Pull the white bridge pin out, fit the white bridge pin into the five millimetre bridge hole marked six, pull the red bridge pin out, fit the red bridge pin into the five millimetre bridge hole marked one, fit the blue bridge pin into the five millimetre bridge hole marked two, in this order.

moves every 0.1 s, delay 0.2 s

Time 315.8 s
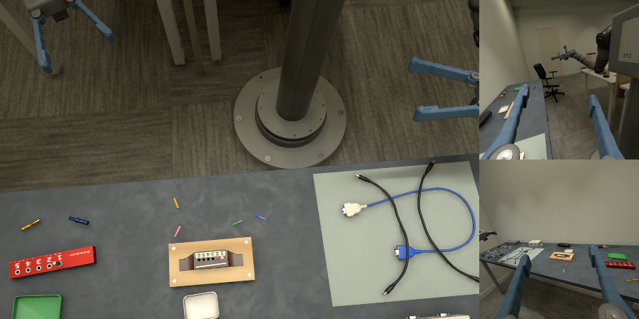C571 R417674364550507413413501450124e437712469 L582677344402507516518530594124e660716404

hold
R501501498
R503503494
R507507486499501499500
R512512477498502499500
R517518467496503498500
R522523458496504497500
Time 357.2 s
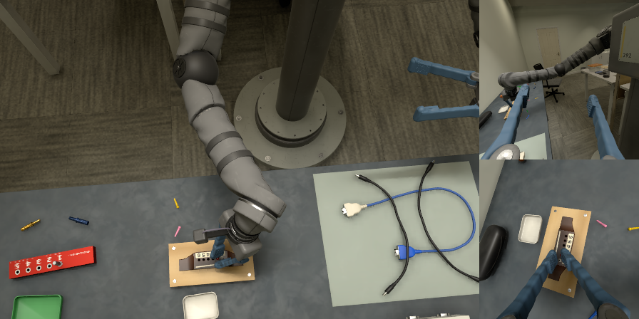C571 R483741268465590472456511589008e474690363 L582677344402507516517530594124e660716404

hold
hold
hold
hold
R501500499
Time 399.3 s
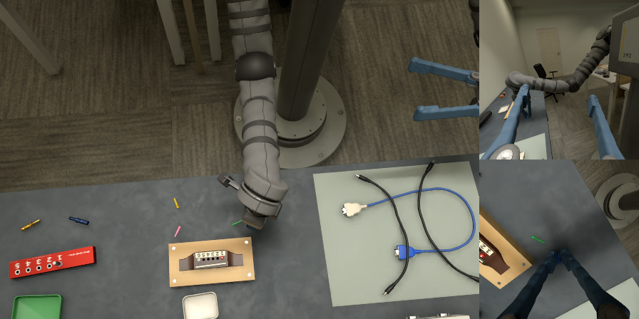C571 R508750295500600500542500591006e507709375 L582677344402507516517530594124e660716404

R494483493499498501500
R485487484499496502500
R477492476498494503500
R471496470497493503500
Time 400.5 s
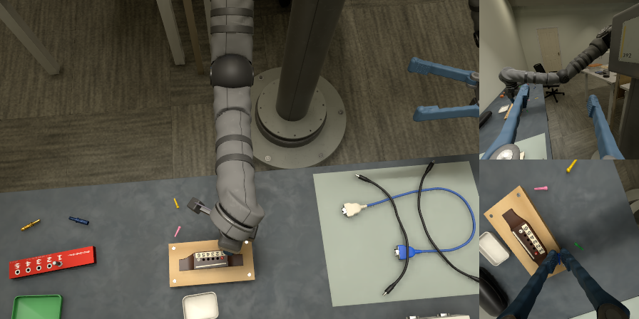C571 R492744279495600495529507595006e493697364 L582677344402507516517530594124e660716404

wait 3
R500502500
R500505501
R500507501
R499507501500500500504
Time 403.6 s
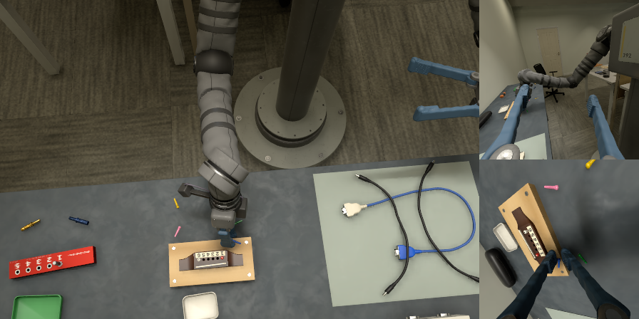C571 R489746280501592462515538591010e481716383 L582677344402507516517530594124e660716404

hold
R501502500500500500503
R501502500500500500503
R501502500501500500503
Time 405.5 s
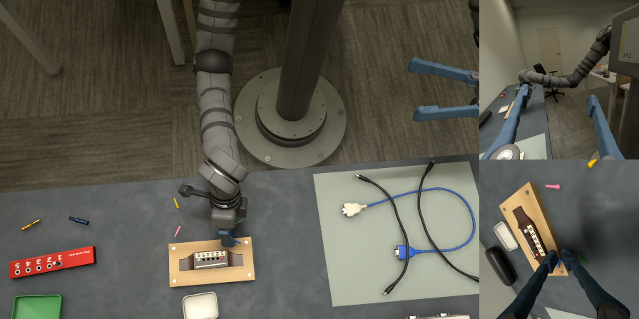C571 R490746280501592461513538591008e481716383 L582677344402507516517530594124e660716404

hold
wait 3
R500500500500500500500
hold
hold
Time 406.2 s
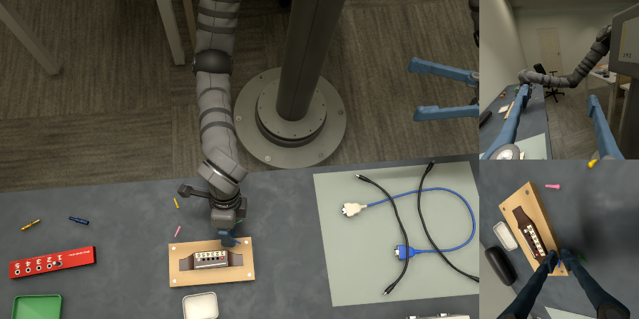C571 R490746280501592461513538592008e480716383 L582677344402507516517530594124e660716404

hold
hold
R500500500500500500500
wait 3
R500500500500500500506
hold
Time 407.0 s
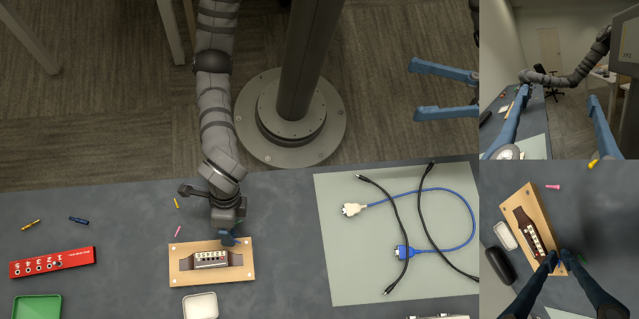C571 R489746280501592461513538592006e480716383 L582677344402507516517530594124e660716404

hold
hold
R500500500500500500496
hold
hold
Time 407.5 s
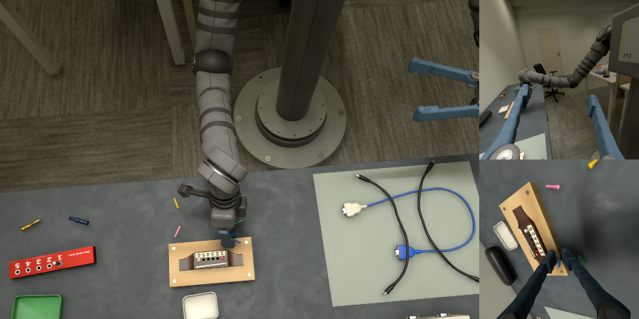C571 R490746280501592461513538592012e480716383 L582677344402507516517530594124e660716404

hold
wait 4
R499500500500500500495
R498501499501501499500
R497502499
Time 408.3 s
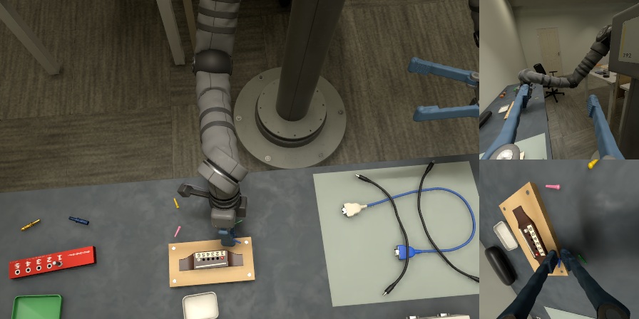C571 R489746280501592461513538592007e480716383 L582677344402507516517530594124e660716404

hold
R498502499500501500500
hold
hold
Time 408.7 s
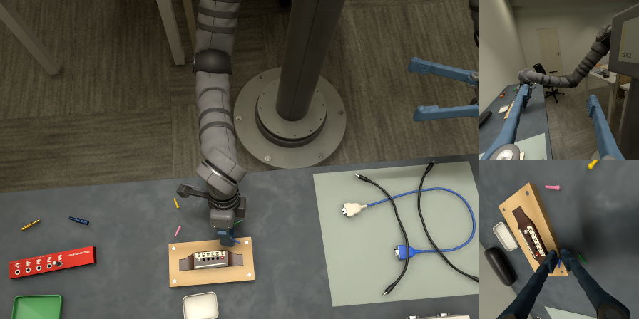C571 R489746280502592462513538592006e480716383 L582677344402507516517530594124e660716404

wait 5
R498499500
R498497500
R498492502500500501500
R499487503499498502500
R498485502496494505500
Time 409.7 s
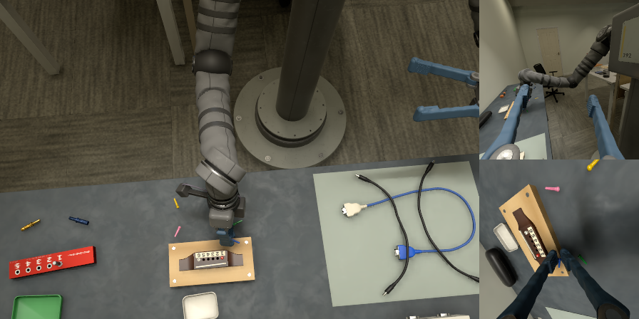C571 R489746280502592462514538592006e480716383 L582677344402507516518530594124e660716404

R497486499493490509500
R495488495490485513500
R495490492487481517500
R494491490486478520500
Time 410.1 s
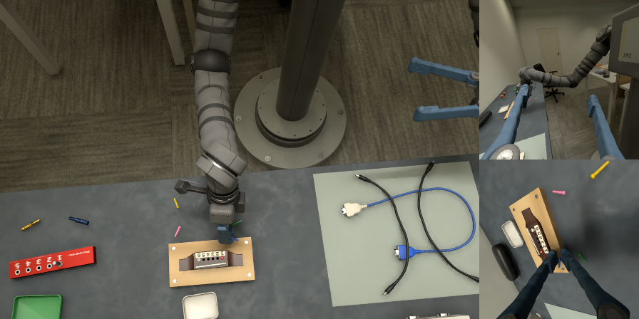C571 R488741281499591458507542591006e479716384 L582677344402507516517530594124e660716404

R495492490485477522500
R495492491485478524500
R496491491485479525500
R497491492486480526500
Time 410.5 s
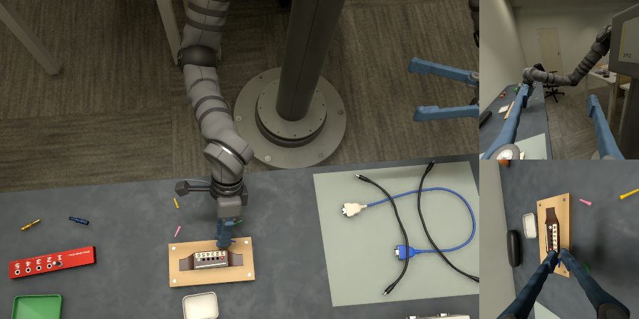C571 R486738278491582444475553581006e470717388 L582677344402507516517530594124e660716404

R498491492487481527500
R499491492488482529500
R499491493488484530500
R500491494489485531500
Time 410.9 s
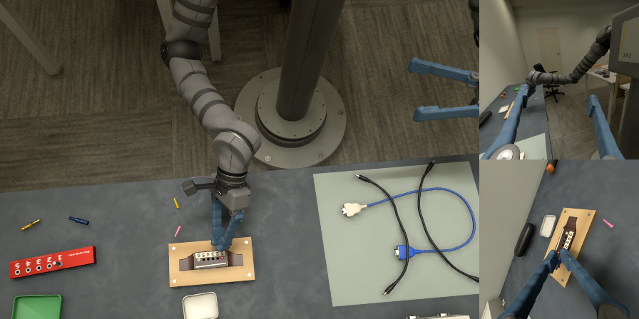C571 R485735274482565427437549560006e458715393 L582677344402507516517530594124e660716404

R500491495489486531500
R501492495490488531500
R501493495490488530500
R501494496490487525500
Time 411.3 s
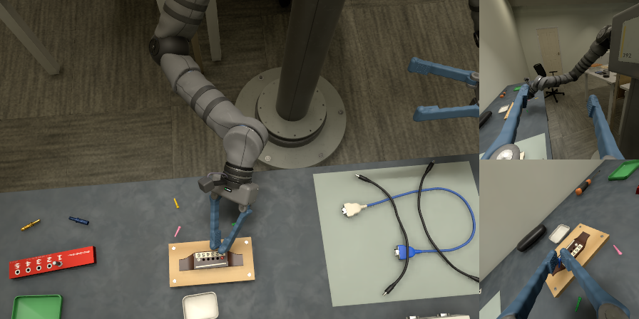C571 R484732272474547416413527541006e452712394 L582677344402507516517530594124e660716404

R500496496490484519500
R500498497491480511500
R499499497491477506500
R498499497492475502500
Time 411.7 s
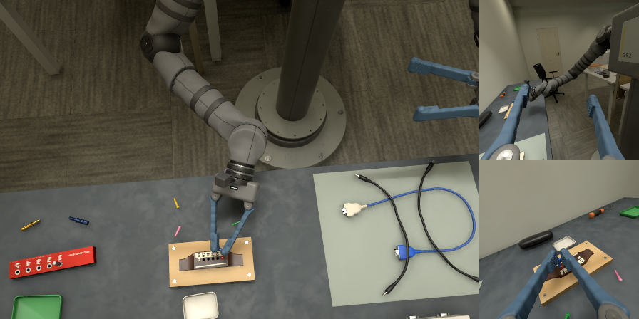C571 R485730271475531408404505527006e448710395 L582677344402507516517530594124e660716404

R498500497493474500500
R498500497494474499500
R498499498494474499500
R499499498494473501500
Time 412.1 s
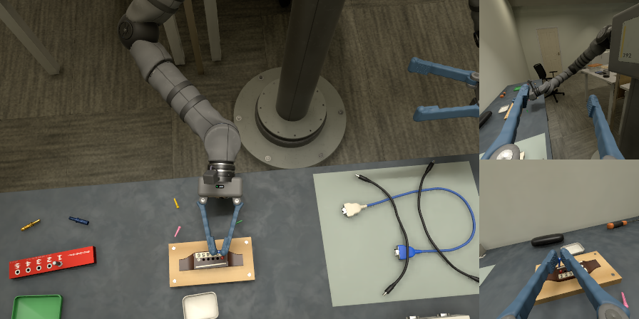C571 R484729270500521402400501500006e435702400 L582677344402507516517530594124e660716404

R500500498495473502500
R499503498497473505500
R498505499498473507500
R498506500498473508500
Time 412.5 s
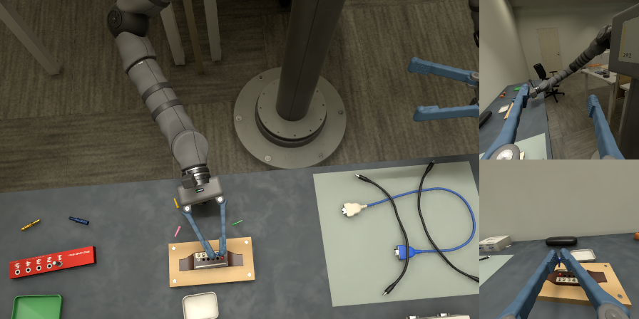C571 R484728268530514406405499469006e431701404 L582677344402507516517530594124e660716404

R500504500498472509500
R502502499498472509500
R502502499498473509500
R502504500499476508500
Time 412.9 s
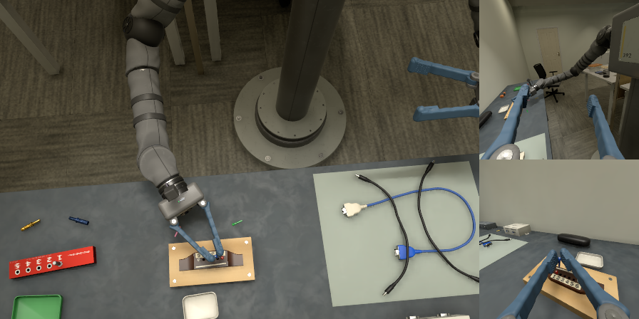C571 R484731268557516420420490441006e439708403 L582677344402507516517530594124e660716404

R501506500499481507500
R500507500500487505500
R501509501500492503500
R500508501
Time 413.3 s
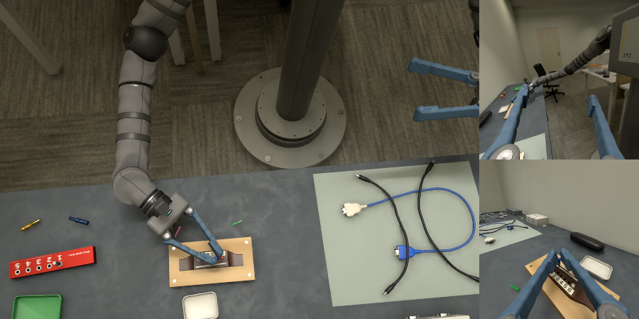C571 R484732268576521438441481421006e442700389 L582677344402507516518530594124e660716404

R500506500
hold
hold
hold
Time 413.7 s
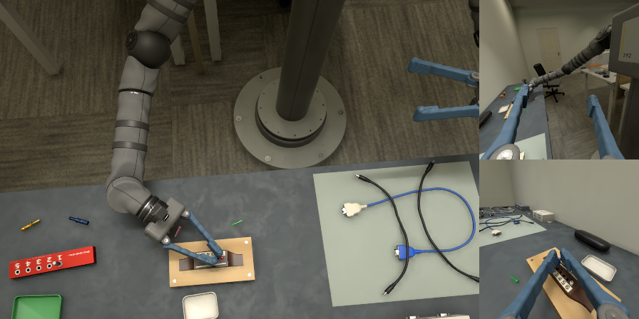C571 R484735268580523444448480417006e445698384 L582677344402507516518530594124e660716404

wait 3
R500501500
R501502501502500498500
R501503501503500497500
R501504501504500497500
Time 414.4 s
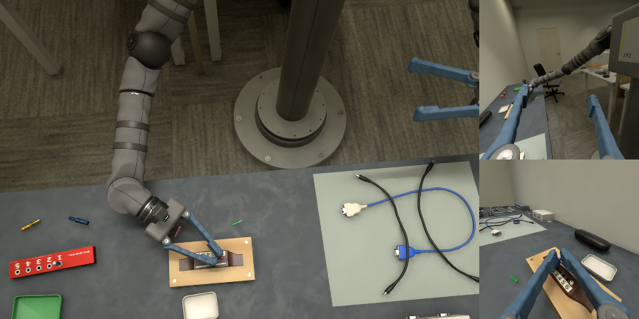C571 R484735268580523444447480417006e446698384 L582677344402507516517530594124e660716404

R501504501
R501504501
R500503500
R500504500
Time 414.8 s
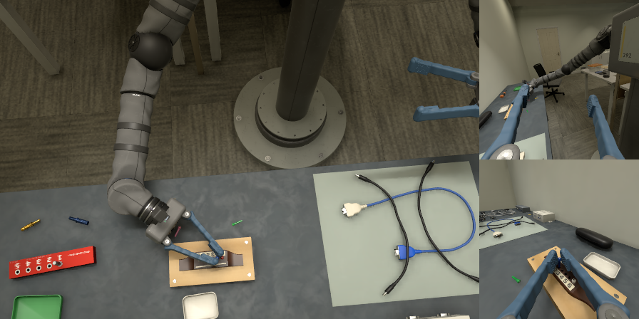C571 R484736268580522445447484417006e446698383 L582677344402507516517530594124e660716404

R500503500
R500503500
hold
hold
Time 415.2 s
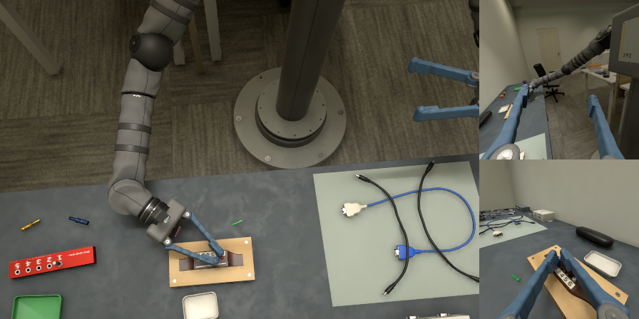C571 R484737268580522445447485417006e447698383 L582677344402507516517530594124e660716404

hold
R500503500
R500505500
R500507500
R500508500
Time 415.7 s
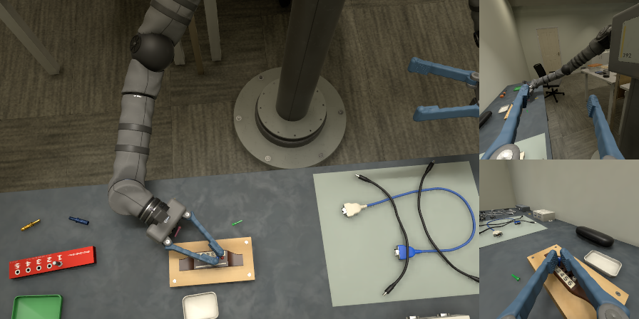C571 R484738268580522445447485417006e448698382 L582677344402507516517530594124e660716404

hold
hold
R501502500
R501501500500500500510
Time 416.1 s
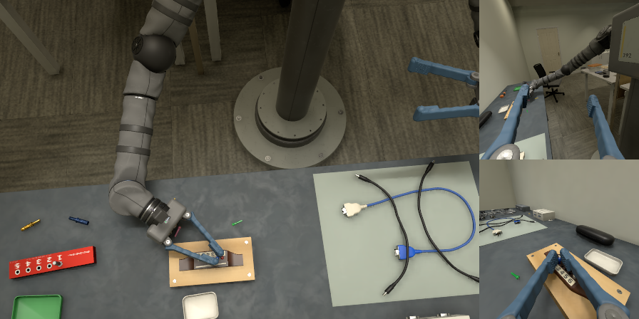C571 R484739268580522445447485417006e448698382 L582677344402507516518530594124e660716404

R501501500500500500507
hold
hold
R501501500501500500500
R502499500504500502500
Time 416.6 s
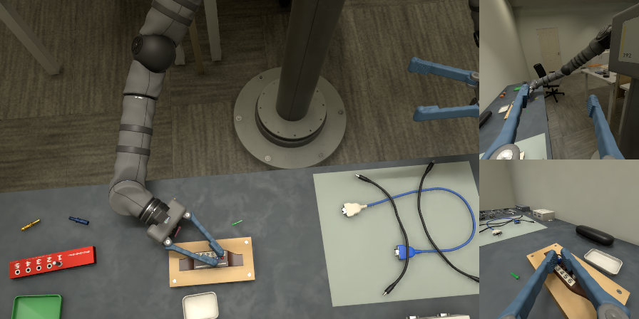C571 R484739268580522445447485417012e448698382 L582677344402507516517530594124e660716404

R502496500508500503500
R502492500512501505500
R501489499515502506500
R501489499515502506500
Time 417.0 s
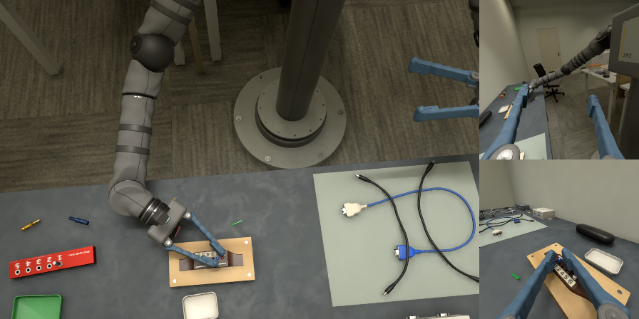C571 R485739268580526446447487416013e447697382 L582677344402507516517530594124e660716404

R501491499513501505500
R500495500508500504500
hold
R500499500
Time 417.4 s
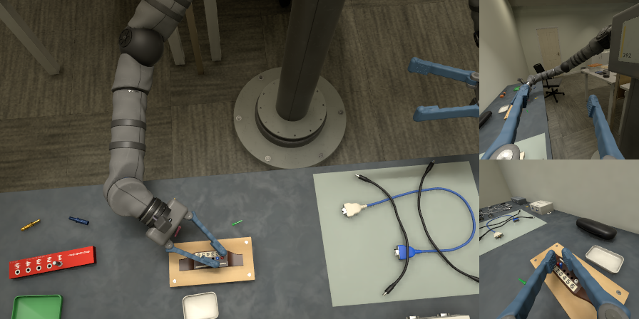C571 R485735268577539450446498416013e442692382 L582677344402507516518530594124e660716404

R501499500500500500487
hold
R500500500
hold
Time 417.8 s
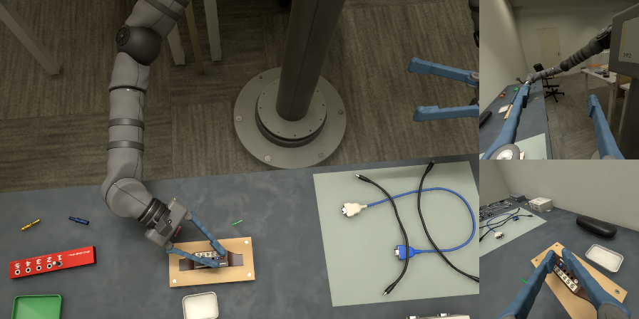C571 R485735268576543451446500416013e441690381 L582677344402507516518530594124e660716404

hold
hold
hold
R499501499
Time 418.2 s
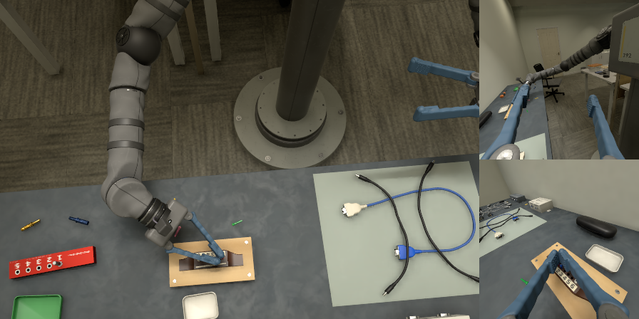C571 R485735268576542451446500416000e441690381 L582677344402507516517530594124e660716404

R498503498
R498506497
R499508498
R499510499
R499510500
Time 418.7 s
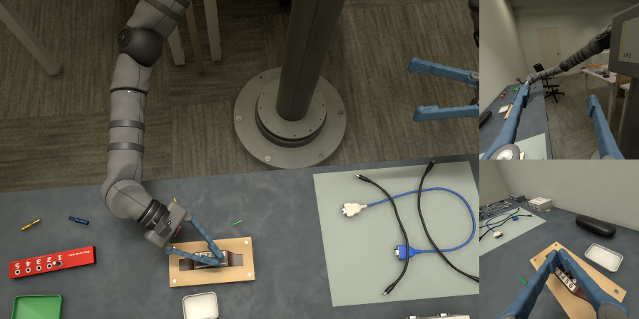C571 R485736267576542451446500416000e443691380 L582677344402507516517530594124e660716404

R499512500
R499514499
R499516499
R499517499
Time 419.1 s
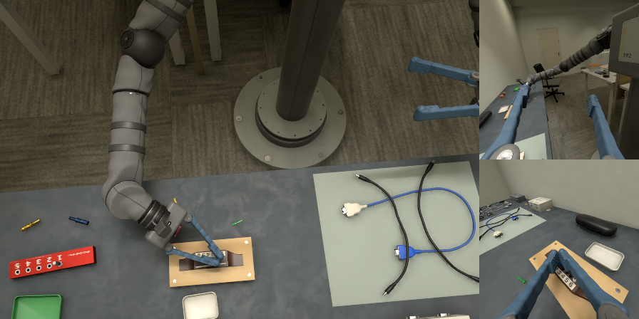C571 R485737267577541451446500416000e444691380 L582677345402507516517530594124e660716404

R498516497
hold
hold
hold
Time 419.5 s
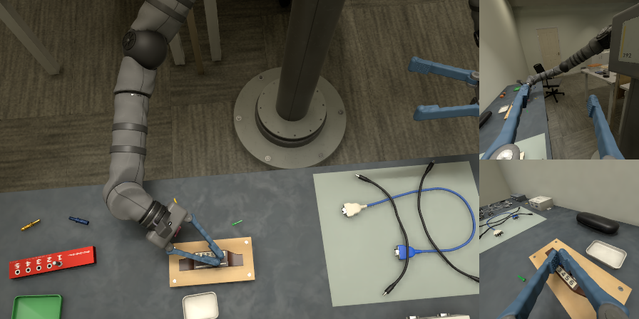C571 R485739268577541452447501415000e445691379 L582677345402507516517530594124e660716404

hold
R498505497
R496499498500501502540
R492490500500501502540
R486479504501501504540
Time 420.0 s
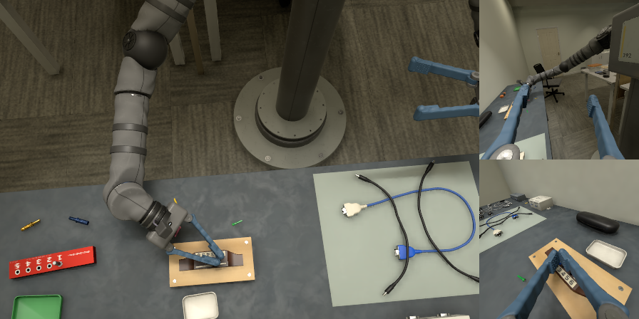C571 R485739268577542452446501416000e445691379 L582677345402507516517530594124e660716404

R477472513503500507540
R467469521506500510537
R459471526508500512500
R457472527509500513500
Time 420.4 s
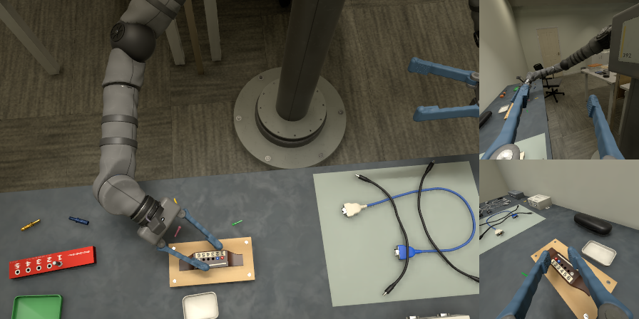C571 R479732270574547452446500416040e439688382 L582677344402507516517530594124e660716404

R464478523507499511500
R474485517506499508500
R486492510
R494496504502500502500
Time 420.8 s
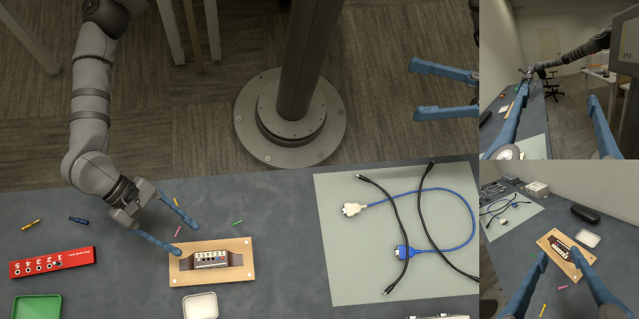C571 R465723279566562457446500416050e425676390 L582677344402507516517530594124e660716404

R499499501501500501500
R500500500
hold
hold
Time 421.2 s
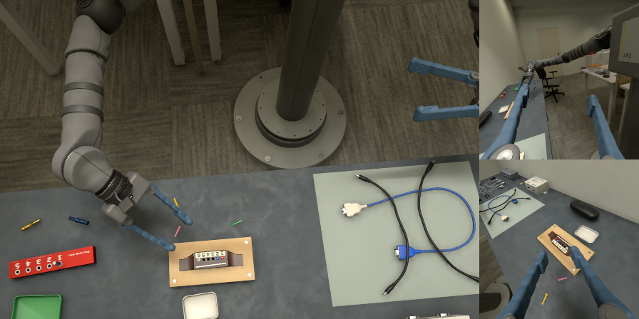C571 R464722280564564458446500416050e424675391 L582677344402507516517530594124e660716404

hold
hold
hold
hold
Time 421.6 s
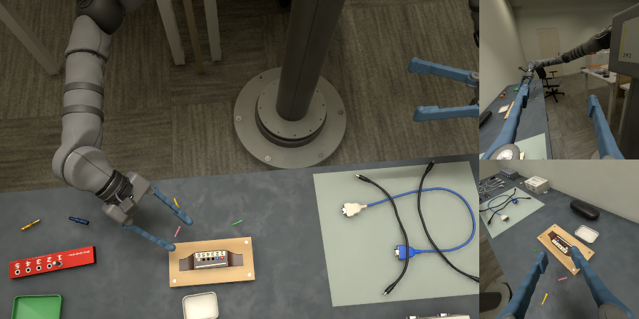C571 R464722280564564459446500416050e424675391 L582677344402507516517530594124e660716404

hold
hold
hold
hold
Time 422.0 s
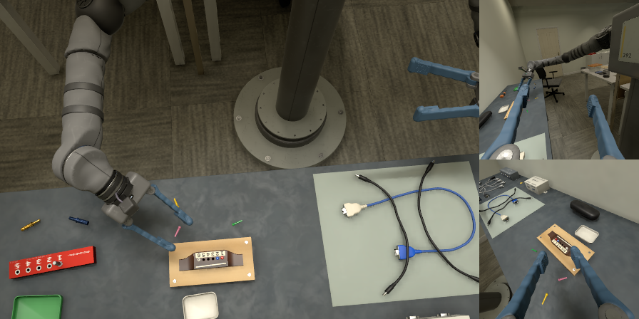C571 R464722280564564459446500416050e424675391 L582677344402507516517530594124e660716404

done
